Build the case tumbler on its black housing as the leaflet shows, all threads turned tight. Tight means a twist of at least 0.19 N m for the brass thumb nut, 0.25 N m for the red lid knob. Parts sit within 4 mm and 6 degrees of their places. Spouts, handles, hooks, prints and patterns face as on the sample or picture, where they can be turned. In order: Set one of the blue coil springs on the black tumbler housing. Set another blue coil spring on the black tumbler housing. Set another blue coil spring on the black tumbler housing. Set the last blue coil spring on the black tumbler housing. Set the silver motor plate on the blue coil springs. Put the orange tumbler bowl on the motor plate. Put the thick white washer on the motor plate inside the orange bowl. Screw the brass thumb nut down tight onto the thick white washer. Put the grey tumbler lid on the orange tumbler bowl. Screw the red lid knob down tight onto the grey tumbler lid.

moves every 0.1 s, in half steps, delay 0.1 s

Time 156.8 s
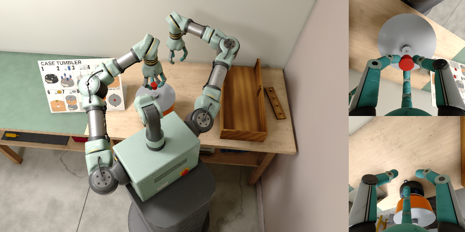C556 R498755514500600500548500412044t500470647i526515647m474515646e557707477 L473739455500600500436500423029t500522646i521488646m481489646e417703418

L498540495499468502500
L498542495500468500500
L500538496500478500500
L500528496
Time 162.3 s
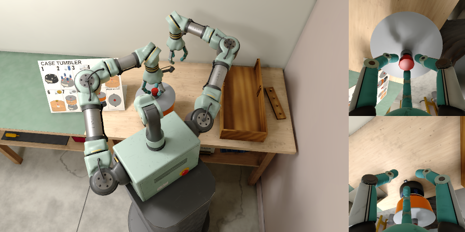C556 R498755514500600500548500412044t500470647i526515647m474515646e557706477 L473749454500600499581499441040t500528646i525485646m476486646e415692414

L500498496502354501500
L500496496500354500500e499516506
L500498496500354500500
L499498497500354500500
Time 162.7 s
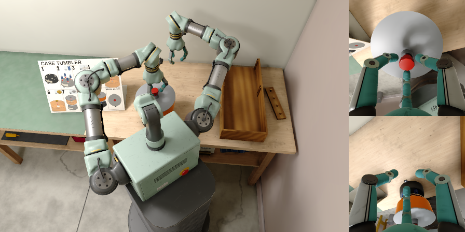C556 R498755514500600500548500412044t500470647i526515647m474515646e557706477 L473749455500600500597500525043t500530646i526485647m475485646e415693414

L499498497502354501500e502520510
L500496496502354501500
L500498496500354500500
L500498496500354500500
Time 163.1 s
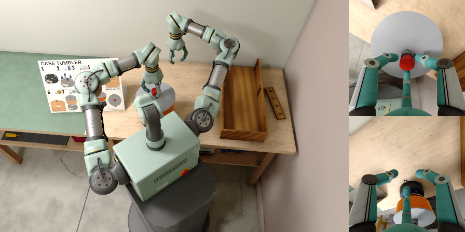C556 R498755514500600500548500412044t500470647i526515647m474515646e557706477 L473750455500600500542500591043t500530646i526485647m475485646e414696416

L499498497499354502500
L500498496499354502500e504524511
L500498496501354503500
L500498496502354501500
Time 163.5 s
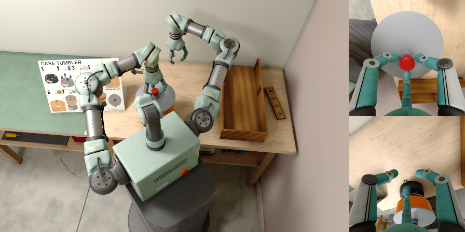C556 R498755514500600500548500412044t500470647i526515647m474515646e557706477 L473749455500600499457501590043t500530646i526485647m475485646e414699417

L499498497502354501500
L499498497500354500500
L500498496500354500500e506532511
L500498496500354500500
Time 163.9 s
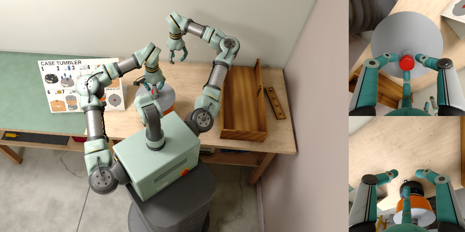C556 R498755514500600500548500412044t500470647i526515647m474515646e557706477 L473750455500600500403500524043t500530646i526485647m475485646e414703418

L500498496502354501500
L499498497502354501500
L500498496500362500500
L500496496500402500500
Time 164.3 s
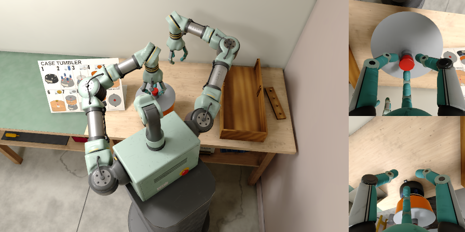C556 R498755514500600500548500412044t500470647i526515647m474515646e557706477 L473750455500600500420500441043t500530646i526485647m475485646e414708420

hold
hold
L499498497500498500500
hold
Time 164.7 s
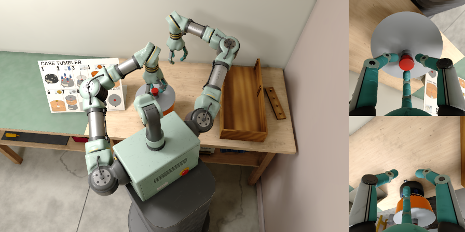C556 R498755514500600500548500412044t500470647i526515647m474515646e557706477 L473749454500600500452500412043t500530646i526485647m475485646e415710420

Lt500497501i496502500m503502501
Lt500496501i495503500
L500498496500502500500t500496500m504502500
L500498496500504500500t500494500i495503500m505503500
Lt500494500i499501500m505503500
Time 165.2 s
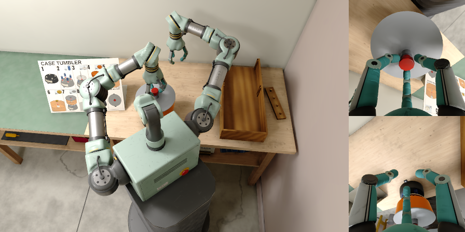C556 R498755514500600500548500412044t500470647i526515647m474515646e557706477 L473750455500600499452499412036t500526647i522487647m477487647e415710420

L500496496500508500500t500495500m502501500
L500498496500520500500t500497498i494504497m505503497
L499500497500558500500t500491495i486509493m513508493
L501504498500598500500t500489495i483510492m516509492
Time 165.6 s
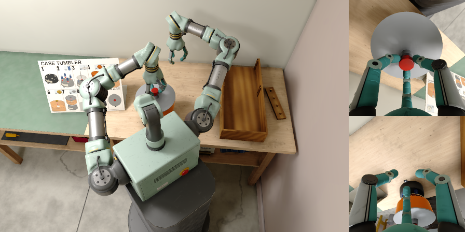C556 R498755514500600500548500412044t500470647i526515647m474515646e557706477 L473749454500600499447499415032t500523647i521487647m479488647e415710420

L499502497500628500500t500489495i485509493e500484496
L500502496501638498500
L499502497501642498500t500487494i484510492m518509491
L499500497500642500500t500486494i482511491m520510490
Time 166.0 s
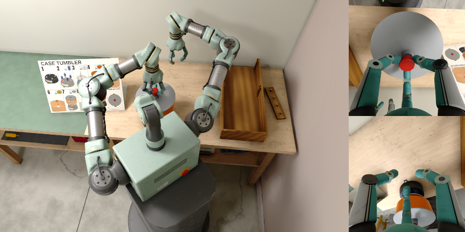C556 R498755514500600500548500412044t500470647i526515647m474515646e557706477 L473750454500600499406499466029t500522646i519488646m479489646e415707419

L500500496500642500500t500484493i480512489m521510489
L500500496500642500500
L500500496498642499500
L500500496498642499500e504484495
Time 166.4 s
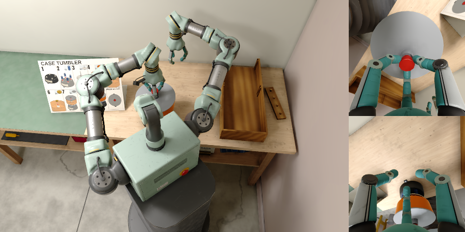C556 R498755514500600500548500412044t500470647i526515647m474515646e557706477 L473750455500600500412500548029t500522646i519489646m480489646e414702418

L500500496498642499500
L500500496501642498500
L500500496501642498500
L500500496500642500500
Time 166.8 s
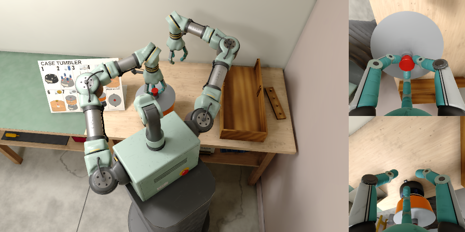C556 R498755514500600500548500412044t500470647i526515647m474515646e557706477 L473750455500600499479501598029t500522646i519489646m480489646e414698416

L500500496500642500500e505492498
L500500496500642500500
L500502496498642499500
L500500496498642499500
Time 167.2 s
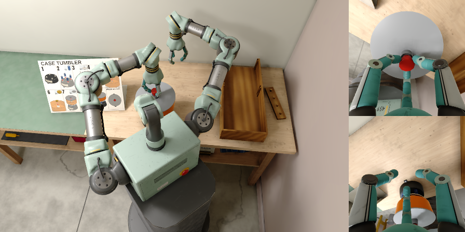C556 R498755514500600500548500412044t500470647i526515647m474515646e557706477 L473750455500600500560500580029t500522646i519489646m480489646e415696415

L500500496498642499500
L498500495500642500500
L498500495500642500500
L498502495500642500500e502500501
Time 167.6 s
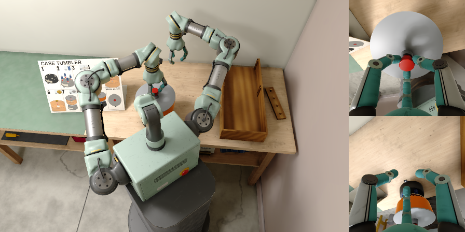C556 R498755514500600500548500412044t500470647i526515647m474515646e557706477 L473750455500600499600500507029t500522646i519489646m480489646e415693414

L498502495498640499500
L498502495498642499500
L498500495498642499500
L498500495500642500500
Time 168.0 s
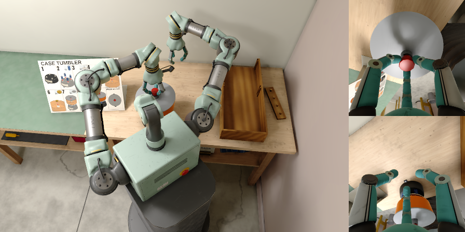C556 R498755514500600500548500412044t500470647i526515647m474515646e557706477 L473750455500600499571500430029t500522646i519489646m480489646e415692414

L498502495500642500500
L497502497500634500500
L499500497500594500500
L499500497500548500500
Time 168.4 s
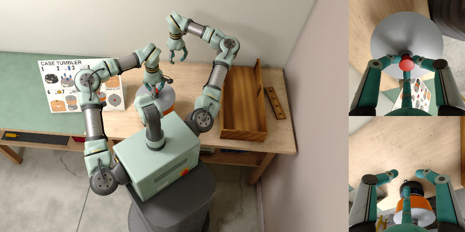C556 R498755514500600500548500412044t500470647i526515647m474515646e557706477 L473750454500600500494500400029t500522646i519489646m480488646e416690413

Li480511490m521510489
hold
hold
L499500497500498500500t500488495i485508493m516508493
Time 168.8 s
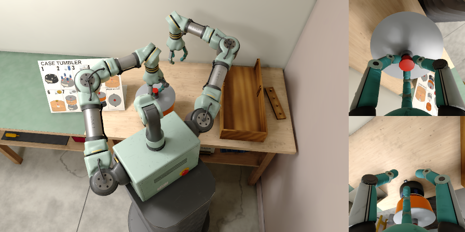C556 R498755514500600500548500412044t500470647i526515647m474515646e557706477 L473750454500600500473500404029t500522646i519489646m480488646e416690413

L499500497500494500500t500496499i495503498m506503498
L499502497500486500500t500501500i501500500m499500500
L499500497500472500500t500502500i502499500m498499500
L499498497500434500500t500503500i502498500m497499500e501512507
L500496496501396503500t500504500i503498500m497498500
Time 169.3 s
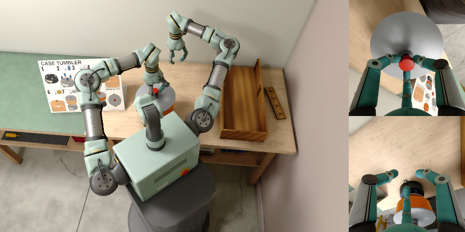C556 R498755514500600500548500412044t500470647i526515647m474515646e557706477 L473750455500600499479499402033t500524646i521488646m479488646e416690413

L500496496501370503500i502498500
L500496496502362501500i502498500m498499500
L500496496502360501500t500502500i502499500
L500496496500360500500e499516506
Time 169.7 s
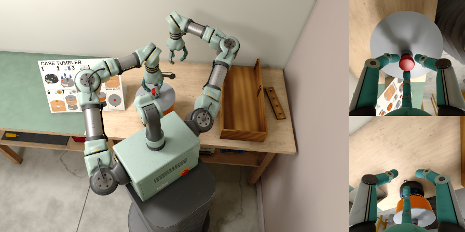C556 R498755514500600500548500412044t500470647i526515647m474515646e557706477 L473750455499600499545500411039t500528646i524486646m476486646e416691413

L499496497500360500500
L499498497500360500500
L499498497502360501500m499499500
L500498496502360501500
